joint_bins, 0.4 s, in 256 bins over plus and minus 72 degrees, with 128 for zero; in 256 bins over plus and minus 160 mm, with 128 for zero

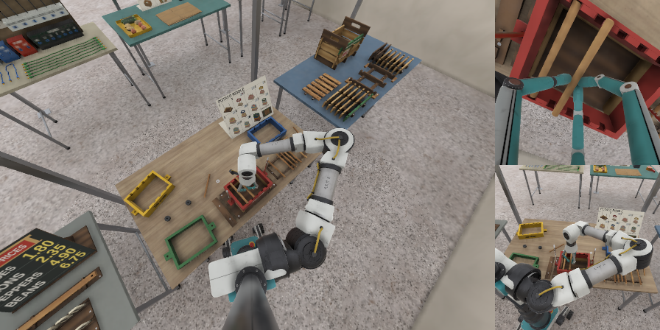R joints 114 41 -114 122 -83 73 -39, 387 -97 133, 0 0 -100, 44 -90 0, 8, tips 0 -17 199, 5 4 199, -6 5 199. Torso joints 308. Base. Camera 97 -23 1052, 42 -11 -90, -26 -97 0

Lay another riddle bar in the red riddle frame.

128 128 128 130 126 126 132 0 128 128 128 128 128 128 128 128 128 128 128 128 128
